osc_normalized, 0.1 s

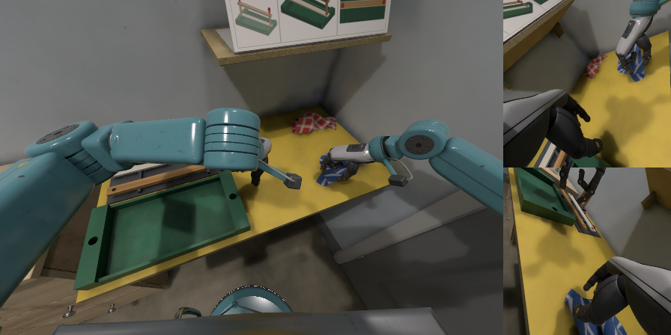R 479 -265 55, 0 0 -100, 63 77 0, 18, tips 15 24 124, 15 70 125, 6 44 74. L 430 -30 140, 0 0 -100, -96 29 0, 23, tips 15 -20 124, 15 -74 126, 6 -44 74. Base. Head -2 52. Camera 183 -3 480, 62 -2 -79, -4 -100 0

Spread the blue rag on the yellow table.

[0.000, 0.000, -0.003, 0.000, 0.000, 0.000, 0.62, 0.000, 0.000, 0.000, 0.000, 0.000, 0.000, 0.000, 0.000, 0.000, 0.000, 0.000, 0.000, 0.000, 0.000, 0.000, 0.52, 0.000, 0.000, 0.000, 0.000, 0.000, 0.000, 0.000, 0.000, 0.000, 0.000, 0.000, 0.000, 0.000, 0.000]
